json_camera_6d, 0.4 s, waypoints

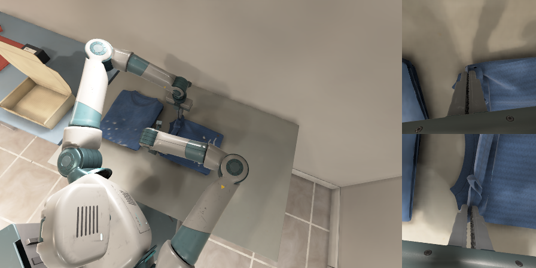R -210 85 954, -4 26 97, 93 37 -6, 7. L -124 -109 1052, -10 41 91, 93 37 -7, 2. Base. Camera 983, 10 -41 -90
{"right": {"position": [-0.210, 0.085, 0.954], "rotation": [0.370, -0.894, 0.254, 0.928, 0.366, -0.063], "gripper": 0.007}, "left": {"position": [-0.124, -0.109, 1.052], "rotation": [0.365, -0.831, 0.420, 0.925, 0.374, -0.065], "gripper": 0.002}, "base": [0.000, 0.000, 0.000]}

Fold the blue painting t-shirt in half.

{"right": {"position": [-0.212, 0.088, 0.963], "rotation": [0.364, -0.899, 0.245, 0.931, 0.361, -0.059], "gripper": 0.007}, "left": {"position": [-0.128, -0.104, 1.061], "rotation": [0.357, -0.835, 0.420, 0.929, 0.363, -0.067], "gripper": 0.000}, "base": [0.000, 0.000, 0.000]}
